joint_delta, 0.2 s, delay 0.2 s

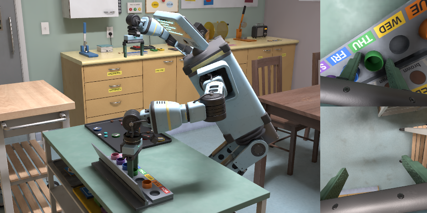R joints 156 49 -97 82 -70 111 -94, 524 -342 335, 1 0 -100, 76 65 1, 110. L joints 100 90 -75 86 90 -82 -14, 407 638 37, 0 1 -100, 18 98 1, 50. Torso joints 338. Base. Camera 223 1935 702, 6 -95 -29, -100 -6 0

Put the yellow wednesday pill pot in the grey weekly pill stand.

R500500500500500500499500 L517504530537496452533500
